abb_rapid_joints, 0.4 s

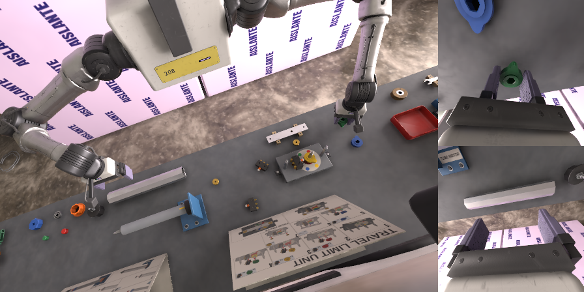R joints 5 76 -12 138 -104 96 -131, 315 -371 223, 0 0 -100, 0 -100 0, 94. L joints 58 87 -102 107 72 -49 -1, 309 523 37, 0 0 -100, -48 -88 0, 39. Torso joints 446. Base. Camera 659 24 851, -46 -3 -89, 28 94 -18
T_ROB_R: MoveAbsJ [5.3,75.7,-12.0,137.6,-104.4,96.1,-131.1], vmax, fine, tool0;
T_ROB_R: g_MoveTo 94.0;
T_ROB_L: MoveAbsJ [58.2,86.5,-102.3,106.9,71.8,-48.8,-1.0], vmax, fine, tool0;
T_ROB_L: g_MoveTo 38.8;
Set_torso [446.2];
Set_base [0.0,0.0,0.0];

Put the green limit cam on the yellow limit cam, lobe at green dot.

T_ROB_R: MoveAbsJ [5.4,75.7,-12.1,137.5,-104.4,96.2,-131.0], vmax, fine, tool0;
T_ROB_L: MoveAbsJ [62.3,85.8,-97.2,115.2,71.5,-59.6,-23.1], vmax, fine, tool0;
T_ROB_L: g_MoveTo 0.5;
Set_base [-0.1,-0.1,0.0];
